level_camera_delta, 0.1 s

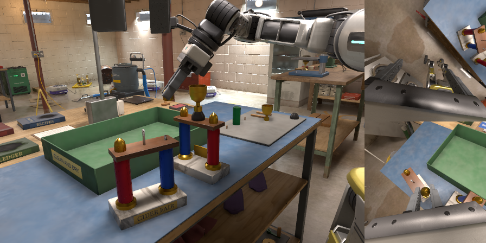R -37 122 620, -61 79 -6, -9 0 100, 23. L -34 -17 238, 0 100 0, 19 0 98, 110. Base. Camera 1245, -1 30 95, 100 3 0

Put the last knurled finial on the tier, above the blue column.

R492532474500494500478 L500500500 B500500500
